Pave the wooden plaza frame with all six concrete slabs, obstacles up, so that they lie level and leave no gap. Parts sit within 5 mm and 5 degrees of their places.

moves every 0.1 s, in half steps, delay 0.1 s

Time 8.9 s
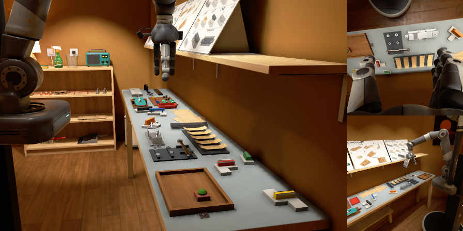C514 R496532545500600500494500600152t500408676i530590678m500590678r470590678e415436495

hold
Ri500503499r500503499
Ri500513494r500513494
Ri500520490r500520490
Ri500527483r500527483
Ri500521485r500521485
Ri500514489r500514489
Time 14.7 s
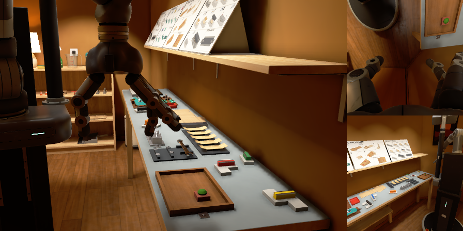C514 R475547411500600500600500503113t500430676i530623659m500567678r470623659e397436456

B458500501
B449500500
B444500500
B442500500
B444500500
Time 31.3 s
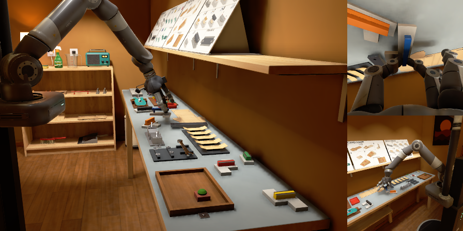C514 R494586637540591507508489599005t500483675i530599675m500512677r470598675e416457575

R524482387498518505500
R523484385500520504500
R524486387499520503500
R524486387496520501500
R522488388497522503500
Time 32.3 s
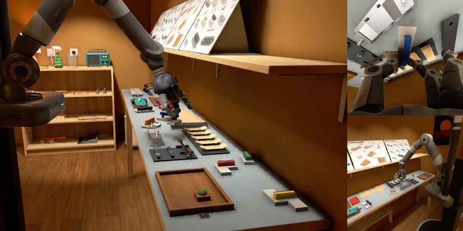C514 R506579573535593490546492588005t500483675i530599675m500512677r470598675e415447551

R519496387497524499500
R521496386496526500500
R522498388496526500500
R519500387497524499500
R519500387497524499500
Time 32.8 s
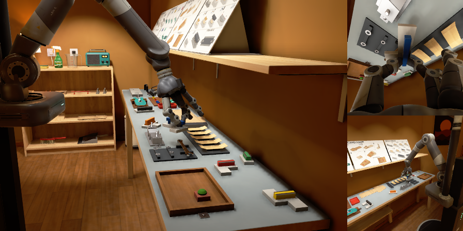C514 R512579541532592479566494575005t500483675i530599675m500512677r470598675e418447544

R521500386497524499500
R521502386497522499500
R521504386497522499500
R521504386497522499500
R521504386499522496500
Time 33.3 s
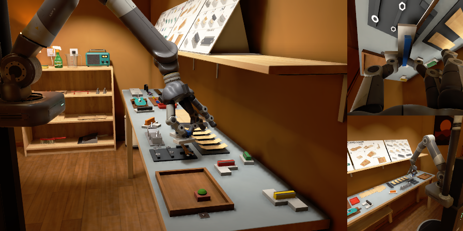C514 R517579508527592471581495559005t500483675i530599675m500512677r470598675e425451535

R521504386499520496500
R521506386497520499500
R524508387497520499500
R525510386499518498500
R525510386499516496500
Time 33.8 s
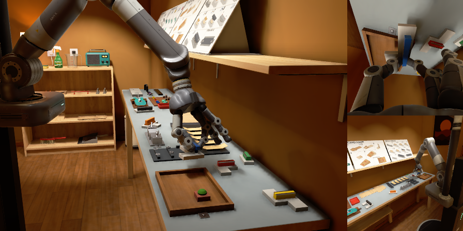C514 R523582476522591465591494541005t500483675i530599675m500512677r470598675e435459523

R524510387499516496500
R524510389499514498500
R524512393499512498500
R524514409499510498500
R522516431497506499500
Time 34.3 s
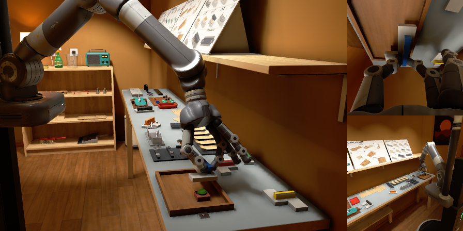C514 R530585445518591462596493528005t500483675i530599675m500512677r470598675e443472509

R518520458
R514520481499502498500
R509514496
R504508500
hold
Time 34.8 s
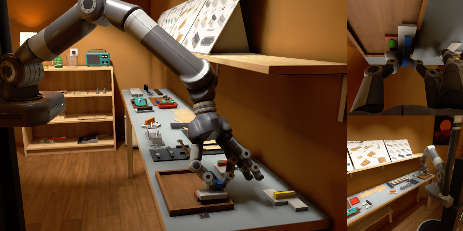C514 R534590437517591461596493526005t500483675i530599675m500512677r470598675e446479505

hold
hold
R501500502502498499500
R503502501504498499500
R502504499506500498500
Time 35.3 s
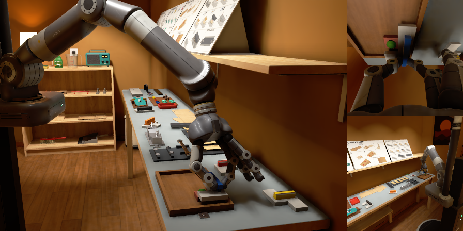C514 R534591437518591462596492527005t500483675i530599675m500512677r470598675e446479505

R502506499
R500506500502500499500
R501508502
R500508500
R500510500
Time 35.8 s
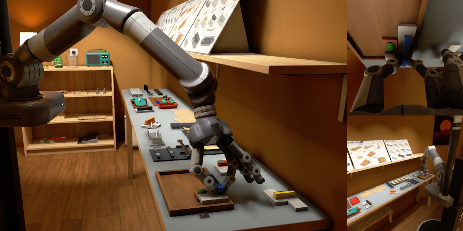C514 R535593437519591464596490526005t500483675i530599675m500512677r470598675e446480503

R500510500
R498510501
R500506500
R501504502
hold
